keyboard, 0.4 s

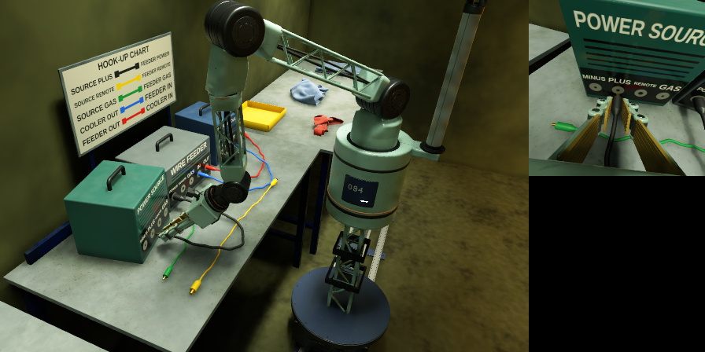R -299 929 1094, -71 69 13, 17 0 98, 24. Base. Camera 1006, 2 53 85, 100 -4 0

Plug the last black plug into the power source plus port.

> a9 f1 x24
